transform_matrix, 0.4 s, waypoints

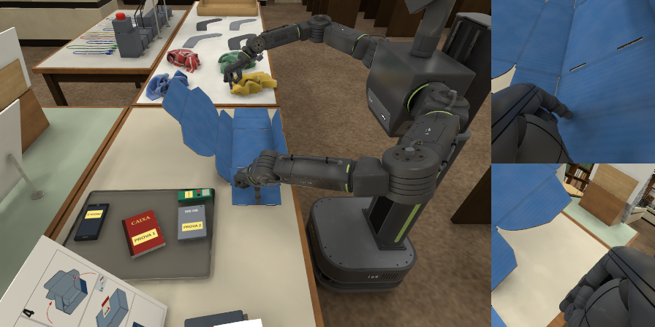R 625 -296 99, 9 29 -95, 94 29 18, 0, tips 18 37 67, 15 40 105, 5 37 62, -8 33 56, -19 33 50. L 564 237 13, 1 -1 -100, -52 85 -2, 54, tips 13 7 104, 13 -82 106, 5 -37 59, -8 -34 52, -18 -34 47. Base. Camera 596 844 642, -2 -76 -65, -100 2 1
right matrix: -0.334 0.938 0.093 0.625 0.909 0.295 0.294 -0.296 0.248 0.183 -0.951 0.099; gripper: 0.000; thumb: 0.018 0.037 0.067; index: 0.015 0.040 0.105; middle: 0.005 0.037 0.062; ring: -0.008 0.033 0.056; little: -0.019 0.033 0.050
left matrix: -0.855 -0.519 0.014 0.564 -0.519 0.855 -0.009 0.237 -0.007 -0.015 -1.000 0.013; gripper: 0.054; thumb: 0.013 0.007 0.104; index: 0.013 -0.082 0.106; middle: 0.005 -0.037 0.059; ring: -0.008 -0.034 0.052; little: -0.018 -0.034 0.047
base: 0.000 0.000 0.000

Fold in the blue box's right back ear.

right matrix: -0.371 0.920 0.129 0.685 0.804 0.248 0.540 -0.212 0.464 0.304 -0.832 0.037; index: 0.015 0.039 0.105; middle: 0.005 0.037 0.063; ring: -0.009 0.033 0.056; little: -0.019 0.033 0.051
left matrix: -0.856 -0.517 0.015 0.562 -0.517 0.855 -0.024 0.239 0.000 -0.028 -1.000 -0.004; gripper: 0.039; thumb: 0.012 -0.007 0.106; index: 0.013 -0.072 0.107; middle: 0.005 -0.037 0.056; ring: -0.008 -0.035 0.050; little: -0.018 -0.034 0.044
